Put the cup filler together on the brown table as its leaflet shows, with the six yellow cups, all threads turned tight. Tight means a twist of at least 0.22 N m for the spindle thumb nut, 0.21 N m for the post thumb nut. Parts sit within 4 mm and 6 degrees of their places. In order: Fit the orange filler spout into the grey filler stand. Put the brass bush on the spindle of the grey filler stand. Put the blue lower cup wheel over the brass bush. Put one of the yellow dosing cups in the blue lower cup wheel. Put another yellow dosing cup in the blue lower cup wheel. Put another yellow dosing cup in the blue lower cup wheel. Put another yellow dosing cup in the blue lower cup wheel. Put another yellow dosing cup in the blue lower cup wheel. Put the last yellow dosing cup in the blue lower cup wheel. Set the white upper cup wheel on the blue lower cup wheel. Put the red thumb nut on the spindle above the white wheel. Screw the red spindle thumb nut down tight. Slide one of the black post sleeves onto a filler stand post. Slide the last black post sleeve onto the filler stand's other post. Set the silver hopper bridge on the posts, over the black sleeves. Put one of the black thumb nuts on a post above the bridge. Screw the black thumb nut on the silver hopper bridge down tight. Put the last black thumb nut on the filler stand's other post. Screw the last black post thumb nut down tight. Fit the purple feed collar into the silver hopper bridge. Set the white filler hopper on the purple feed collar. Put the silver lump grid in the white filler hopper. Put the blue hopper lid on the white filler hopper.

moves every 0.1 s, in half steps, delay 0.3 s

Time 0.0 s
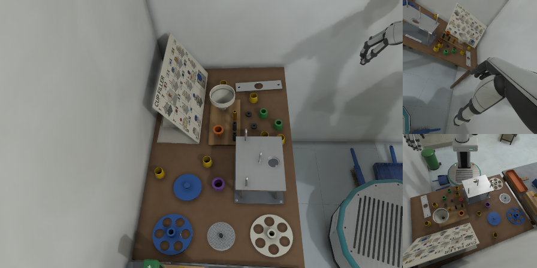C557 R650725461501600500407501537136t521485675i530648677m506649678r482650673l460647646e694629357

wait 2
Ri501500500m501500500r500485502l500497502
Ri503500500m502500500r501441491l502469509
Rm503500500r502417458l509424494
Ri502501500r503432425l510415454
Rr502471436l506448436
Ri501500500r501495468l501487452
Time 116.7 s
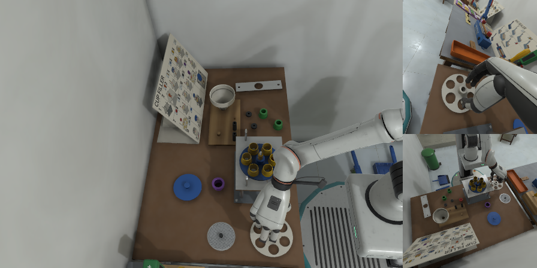C557 R532776329501600500453500412048t521532677i534601678m509601678r486557594l469556585e625650351

R499532486502500502500
R501538494t500503500i500498500m500498500
R502534498t500505500i500496500m500495500
R500524500t500504500i500496500
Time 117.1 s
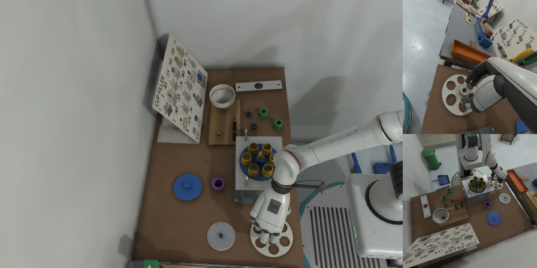C557 R532779327500600500453500412048t521532677i534601678m509601678r486557594l469556585e623650351

R500512502i499500500m500499500
Rt500507499i499498500m500498500r500500498l501500498
Rt500501500i500500501m500499500r500500499l501500500
R502498500t500504499i500497500m500497500r500500498l501500499
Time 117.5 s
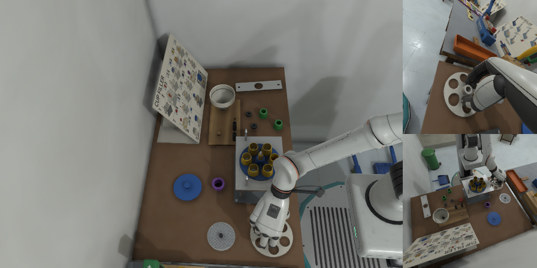C557 R532785327500600500453500412040t521536677i534598678m509597678r486557594l469556585e619651351

Rt500502500i500497500m500496500r500500501l500500501
Rt500503500i500494499m500496500
Ri500495500m500495500
Rt500503500i500496500m500495500
Ri500496500m500495500
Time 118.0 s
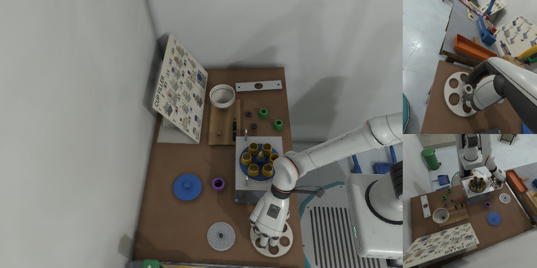C557 R532786327499600500453500412032t522541676i533595678m509594678r486557592l470556584e618651351

Rt500501500i500499500m500499500
Rt500507498i500497499m500498498r500500498l501500498
Rt501513496i499495498m500496497r500500496l501501496
Rt501514496i499494498m500494497r500500496
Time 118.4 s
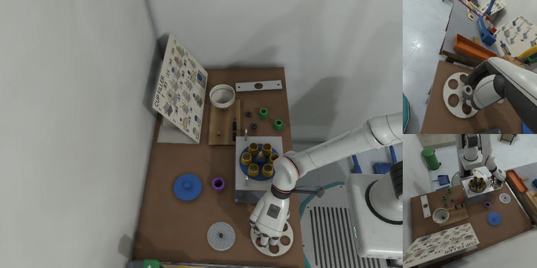C557 R532786327499600500453500412026t522542677i534590678m509589678r486557593l470556584e618651351

Ri499493498m500493498r500500496l501501496
Rr500500496l501501497
Rr500501496l500501497
Rr500501496l500501497
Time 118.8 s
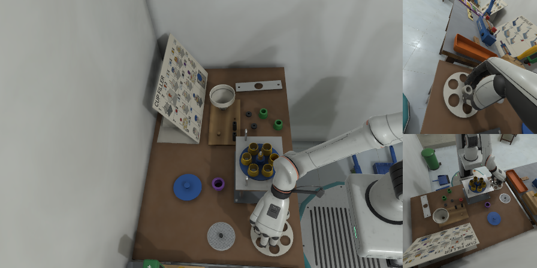C557 R532786327499600500453500412023t522545676i534590678m509589677r486557589l470556581e618651351

hold
R502494500m500494498r500501496l500501497
R500474500
R500450500r499501497l500501497
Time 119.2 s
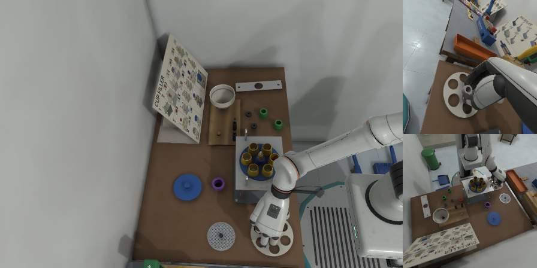C557 R532786327499600500453500412023t522544676i534590678m509588677r486558585l470558577e618651351

R500424502500506500500
R499408506500512500500r499502498
R501400508500516500500
R501398512500518498500
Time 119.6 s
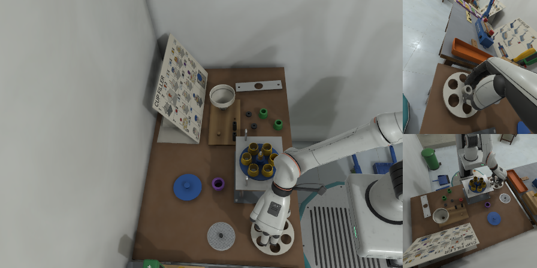C557 R532779327499600500452500412023t522544676i534590678m509588678r486559581l469559573e622651351

R498394520500520498500
R497396528498522498500
R496402540500524498500
R495410554500524498500
